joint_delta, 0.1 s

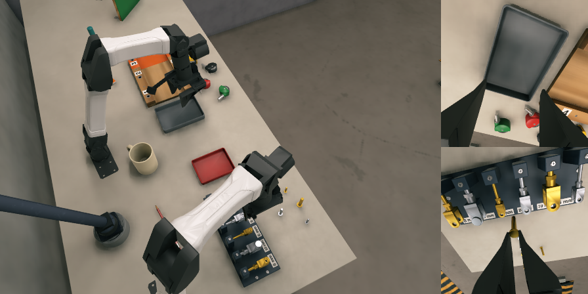R joints 14 13 85 77 92 20, 360 -215 960, 10 -1 -99, 11 99 0, 13. L joints 1 23 79 77 90 3, 398 292 931, 2 0 -100, -4 100 0, 75. Camera 178 -439 1779, 24 47 -85, 85 -52 -4

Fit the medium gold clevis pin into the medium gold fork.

R434478527498492438498
